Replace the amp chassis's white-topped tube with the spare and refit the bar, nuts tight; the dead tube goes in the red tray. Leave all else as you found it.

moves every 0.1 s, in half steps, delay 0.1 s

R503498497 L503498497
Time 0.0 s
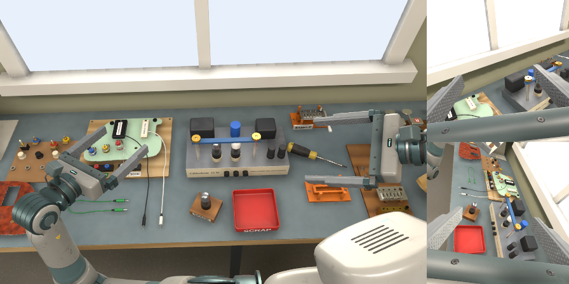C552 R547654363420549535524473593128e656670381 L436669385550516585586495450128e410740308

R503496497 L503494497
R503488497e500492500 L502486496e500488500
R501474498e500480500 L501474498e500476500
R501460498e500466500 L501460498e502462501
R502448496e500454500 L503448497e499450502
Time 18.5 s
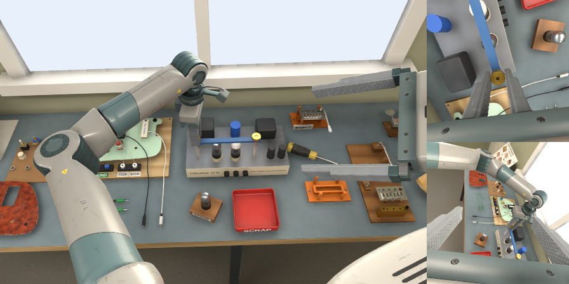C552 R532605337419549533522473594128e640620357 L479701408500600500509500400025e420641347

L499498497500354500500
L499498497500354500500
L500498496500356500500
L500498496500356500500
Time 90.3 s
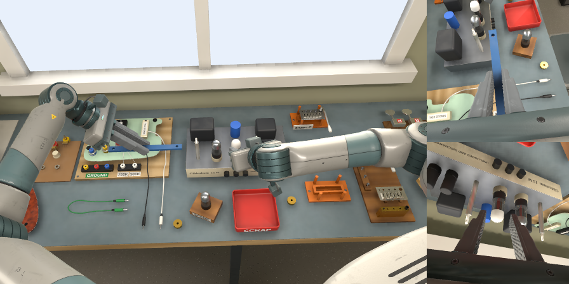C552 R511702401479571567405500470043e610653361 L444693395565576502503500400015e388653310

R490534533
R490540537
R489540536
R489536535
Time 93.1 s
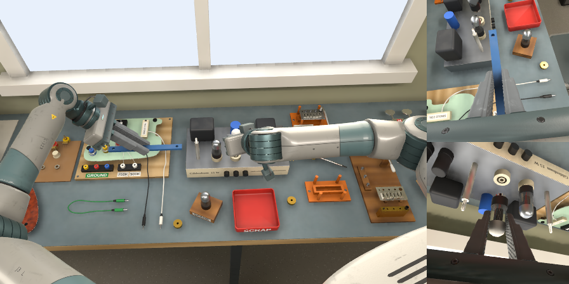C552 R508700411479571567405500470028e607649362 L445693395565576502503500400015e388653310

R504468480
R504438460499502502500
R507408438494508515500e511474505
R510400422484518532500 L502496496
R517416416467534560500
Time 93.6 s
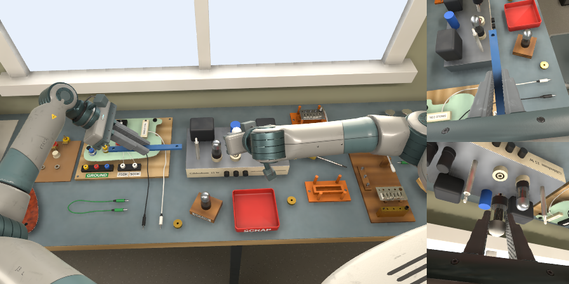C552 R508691404477571566404495472028e609646363 L445694395565576502503500400015e388653310

R522442418450550585500
R528476425434562598500
R530500430423568602500
R531528433413570595500
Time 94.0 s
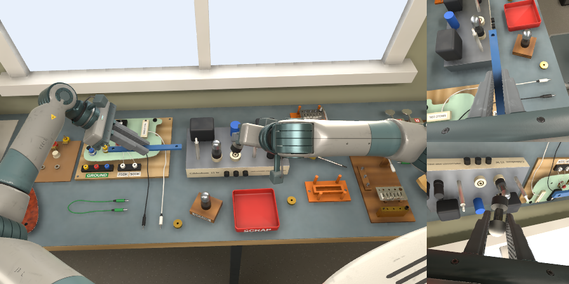C552 R511682391460574554414449507028e621659357 L445693395565576502503500400015e388653310

R530552432405570587500e560654408
R530580432397570575500e548652399
R531600433391568564500e541644391
R533614434391566551500e533626390
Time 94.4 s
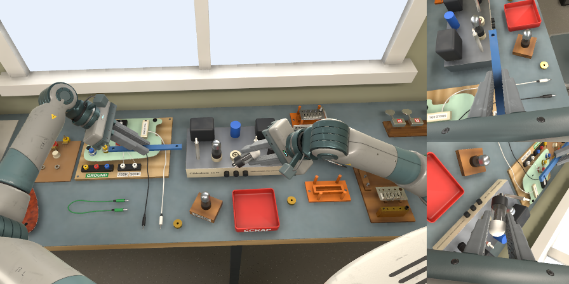C552 R516691380441574533459438567028e630684342 L444693395565576502503500400015e388653310

R532618437393560541500
R526604446407552529500
R523586458424540519500
R515552471451526512500
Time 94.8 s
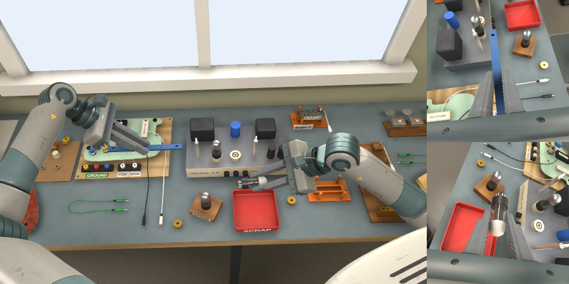C552 R521710371431572510498484599028e634700326 L445693395565576502503500400015e388653310

hold
hold
hold
hold
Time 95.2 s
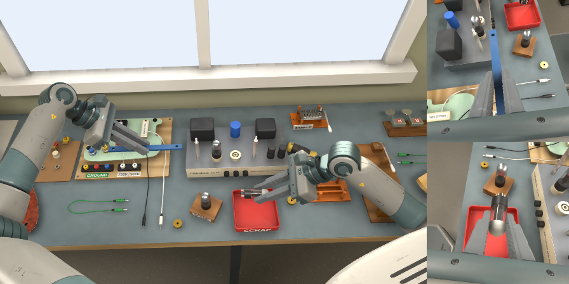C552 R522715368429571505506500600028e635702323 L444693395565576502503500400015e388653310

R506522496
R511548494
R514566493
R512568492
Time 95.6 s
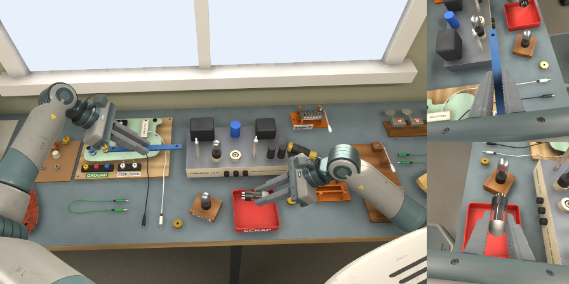C552 R523721368429571505506500600028e636704320 L444693395565576502503500400015e388653310

R509564495500500500500
R506560496
R503556497
R503552497
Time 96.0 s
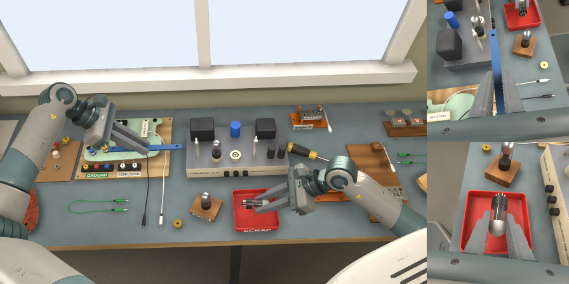C552 R524731367429571504506500600028e637707315 L444693395565576502503500400015e388653310

R503536497
hold
hold
hold
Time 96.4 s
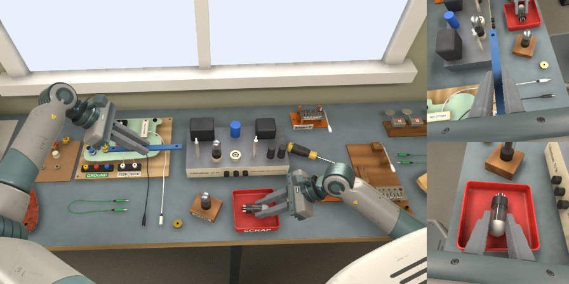C552 R524736367429571505506500600028e637708313 L444693395565576502503500400015e388653310

hold
R501498498500500500519
hold
hold
hold
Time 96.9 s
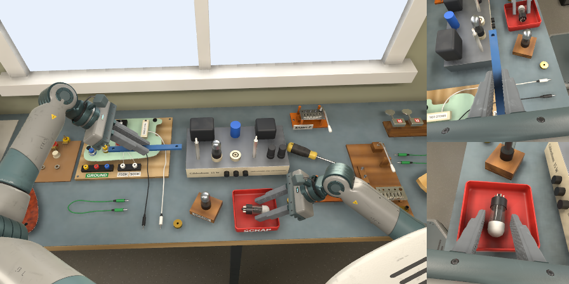C552 R524736367430571504506500600047e637708313 L444693395565576502503500400015e388653310

R503482499
R503454499
R501420498
R499394497e492474543
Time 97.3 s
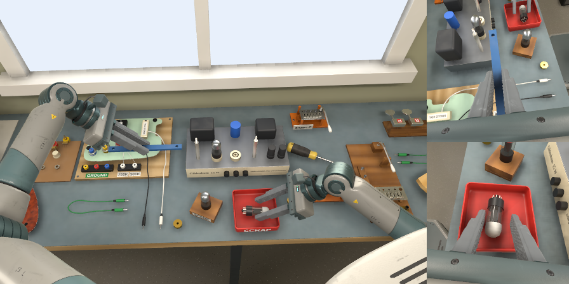C552 R524732368429571505506500600047e637707315 L444693395565576502503500400015e388653310

R488382497500506500500
R474380495499518497500
R450400489498532495497
R428432486498548495500
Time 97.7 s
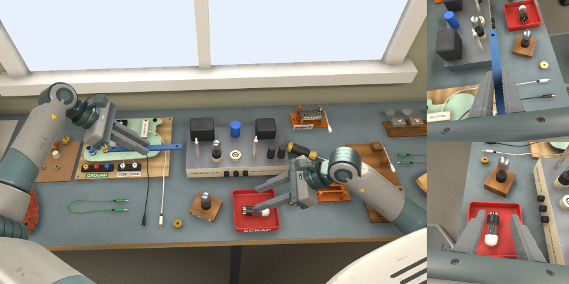C552 R521714367431571508512500599046e632703323 L445693395565576502503500400015e388653310

R411462483498558495500
R404478485497564497500
R402486484499566497500
R405490483499568497500e343520499
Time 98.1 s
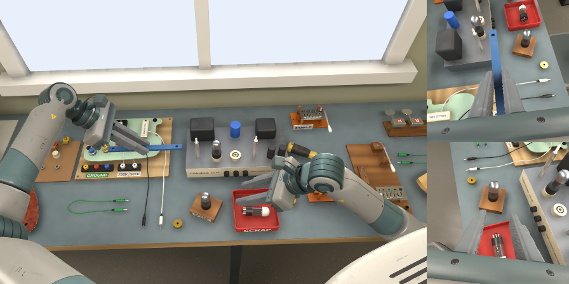C552 R507707365439574528542501591044e610708325 L444693395565576502503500400015e388653310

R415500489501558498497e373500510
R432514501503542499500e420482524
R455520509502524501500e462480523
R476516509502512501500e487486516
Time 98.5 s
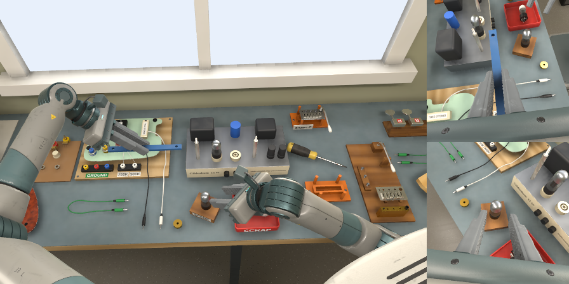C552 R493708364452575545568500573041e594707327 L444693395565576502503500400015e388653310

R492506503
hold
hold
hold
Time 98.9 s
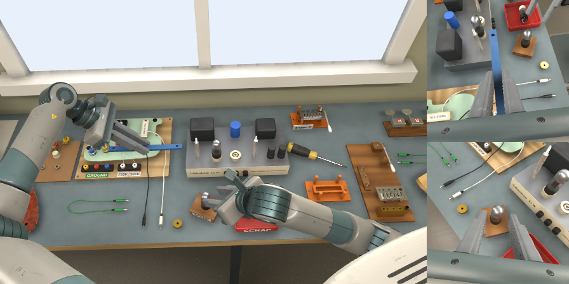C552 R491710365453574547571500571041e593706328 L445693395565576502503500400015e388653310

hold
hold
hold
R498524504e516490513
R492548509e525490513
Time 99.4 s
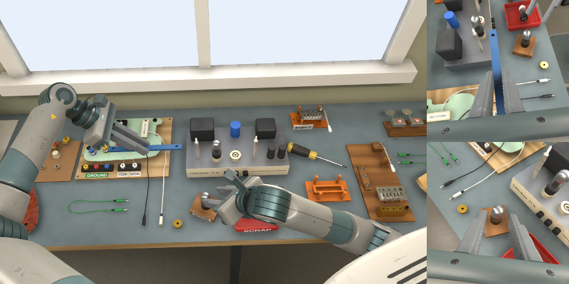C552 R491710365453574547570500571041e594706329 L444693395565576502503500400015e388653310

R485564520
R478562525
R472556529
R471548527
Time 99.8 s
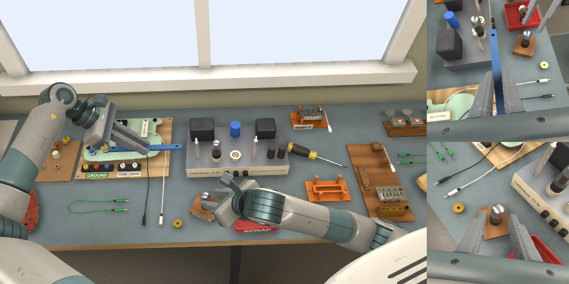C552 R488720369453575547571500571041e596705329 L445693395564576502503500400015e388653310

R481532518
R492516509
hold
hold
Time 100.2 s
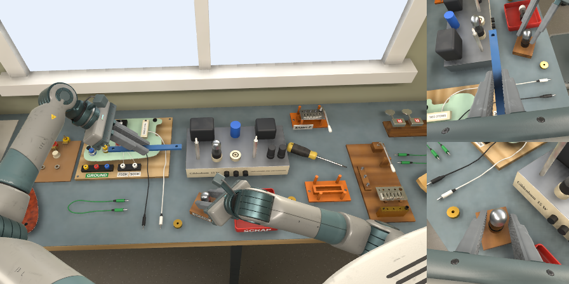C552 R484725372453575547571500571041e595706328 L444693395565576502503500400015e388653310

hold
R501498498500500500460
hold
hold
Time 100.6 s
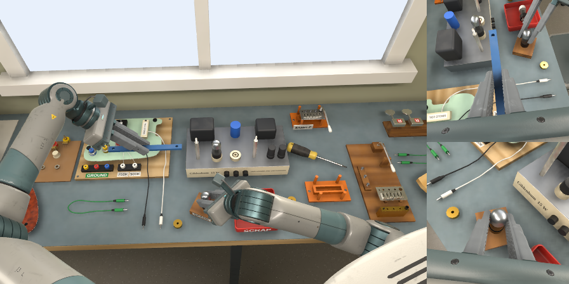C552 R484725372453575547570500571027e594706328 L444693395565576502503500400015e388653310

hold
R503498497
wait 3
R501480498
R501458498
R501432498
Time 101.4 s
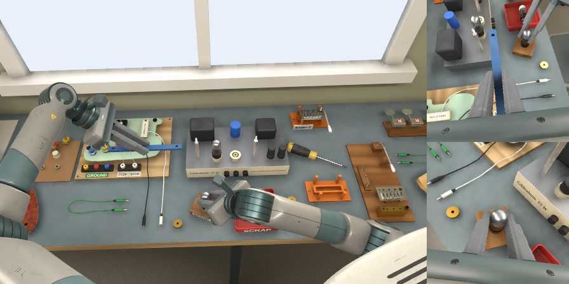C552 R484725372453575547570500571027e594706328 L444693395565576502503500400015e388653310

R503414499
R507396505500502500500e482442557
R511380514500506500500e486416577
R522376534500512500500e502386597
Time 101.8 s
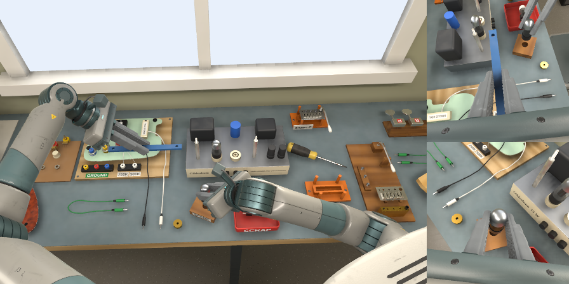C552 R484710372453574547571500571027e591697337 L444693395565576502503500400015e388653310

R534382552498520499500e516364603
R548392571498526499500e529352600
R555404585498530499500e529368578
R561418594500534500500e532380562
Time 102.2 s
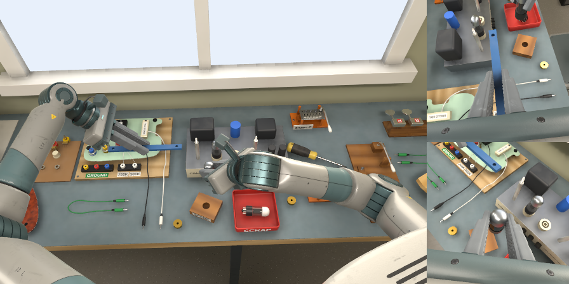C552 R490692382459575552578500562027e595675353 L444694395565576502503500400015e388653310

R566434603500538500500e527406542
R573456608502540501500e531418533
R571480607502540501500e529436524
R562512592502534501500e526468511
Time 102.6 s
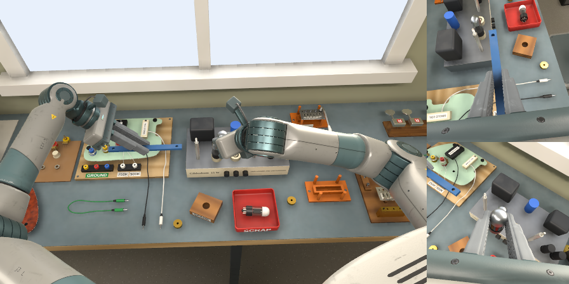C552 R500682399471575559590500544027e600660359 L444693395565576502503500400015e388653310

R548538571502526501500
R530560541502516501500
R518572519
R508576506
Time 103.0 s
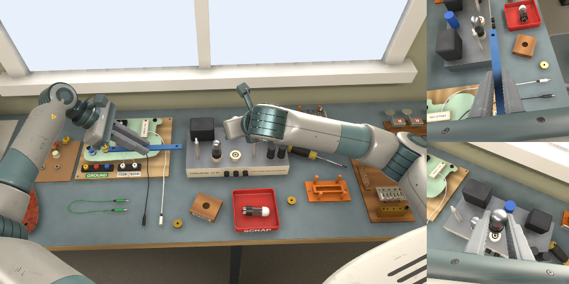C552 R508688411480575563595500531027e603662359 L444693395565576502503500400015e388653310

R503572499
R502548496
hold
hold
